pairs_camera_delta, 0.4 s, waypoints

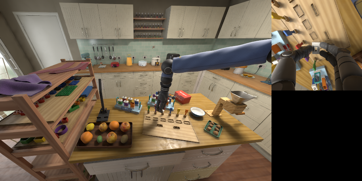R 213 152 747, 1 88 48, -68 36 -64, 22, tips 0 -25 177, 15 18 178, -15 20 178. Base. Head -5 30. Camera 642, 0 -87 -50

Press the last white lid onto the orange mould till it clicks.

position x=-130 y=-35 z=+60 rotation rx=+0.4 ry=-10.1 rz=-5.4 grip=-15 thumb thumb_x=+0 thumb_y=+4 thumb_z=-1 index index_x=+0 index_y=-3 index_z=-1 middle middle_x=+0 middle_y=-3 middle_z=-1 | base forward=+0 left=+0 turn_left=+0.0 | head pan=+0.1 tilt=+0.0
